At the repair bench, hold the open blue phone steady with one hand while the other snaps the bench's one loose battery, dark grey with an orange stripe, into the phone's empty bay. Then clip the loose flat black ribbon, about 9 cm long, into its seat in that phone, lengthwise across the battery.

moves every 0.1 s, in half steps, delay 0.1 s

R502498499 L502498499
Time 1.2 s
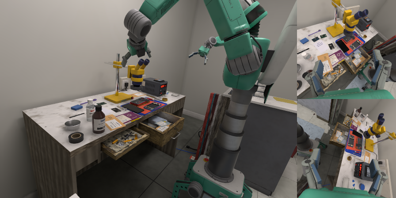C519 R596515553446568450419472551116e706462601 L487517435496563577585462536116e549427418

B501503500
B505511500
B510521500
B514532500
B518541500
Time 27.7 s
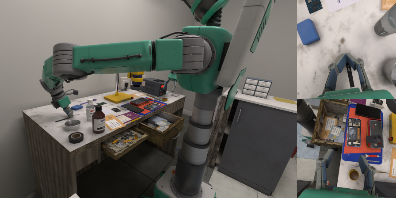C519 R546573535467585459423500563069e630475570 L397603442522593531582500442000e440518370

L465500449
L468500449
L468500449
L469500451
L474500459
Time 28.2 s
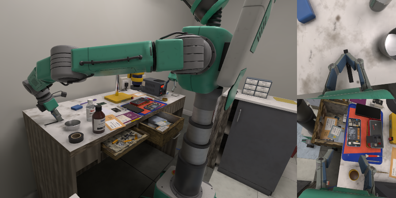C519 R546573535467585459423500563069e630475570 L386603428522593531582500442000e440520367

L482500471
L491500484
hold
hold
L496500491
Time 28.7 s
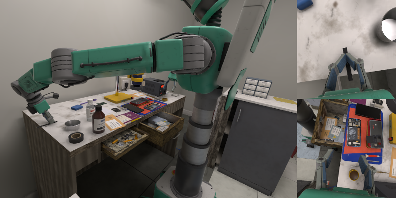C519 R546573535467585459423500563069e630475570 L383603423522593531582500442000e441521368

L490500482
L488500479
L489500481
L494500487
hold
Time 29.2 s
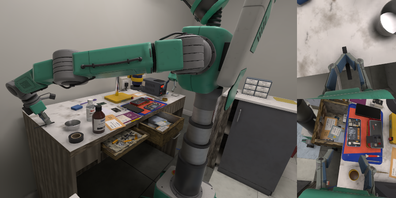C519 R546573535467585459423500563069e630475570 L380603419522593531582500442000e441523369

hold
L503496498
L503492498500500500526
L502492499
hold
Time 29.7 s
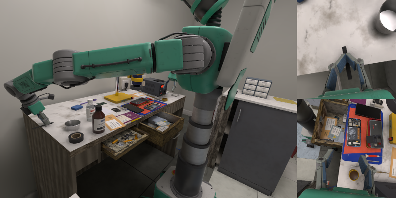C519 R545573535467585459423500563069e630475570 L380603418522593531582500442000e441522369

hold
hold
hold
L503494498
L501488494499500503500
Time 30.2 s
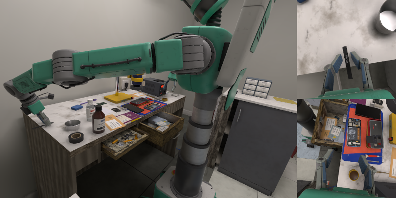C519 R545573535467585460423500563069e630475570 L379602418522593531582500442026e441522369

L495480486499500506500
L482482471497500514500
L472488456496500519500
L474492459498502518500
L483494473499502513500
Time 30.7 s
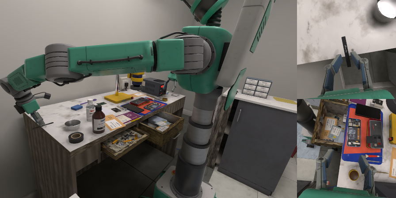C519 R545573535467585460423500563069e630475570 L374599412512595529581508442026e440518362

L493496486
hold
hold
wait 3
L506494501
hold
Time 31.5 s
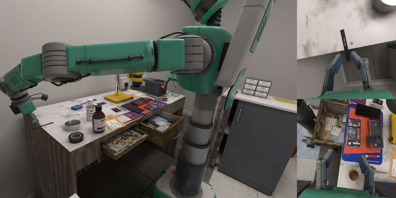C519 R545573535467585460423500563069e630475570 L373599409508595529580510441026e440517359

hold
L503496501
hold
L503496501500500500497
L503502498498498501500
L504508499498498501496
L504512499
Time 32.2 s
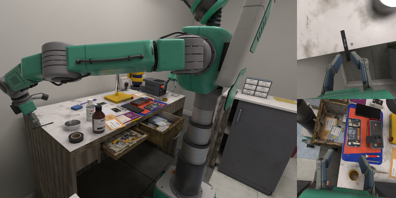C519 R545573535467585460423500563069e630475570 L373600409508596528581510442026e440517359

L503514501
L503514501
L503510501
hold
L503498498
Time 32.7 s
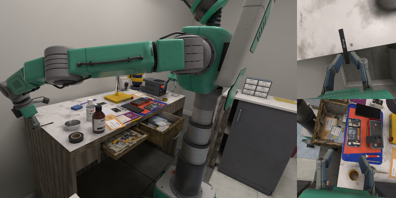C519 R545573535467585460423500563069e630475570 L373604410508596528581510442022e441520361

L504496499501500502488
hold
hold
hold
hold
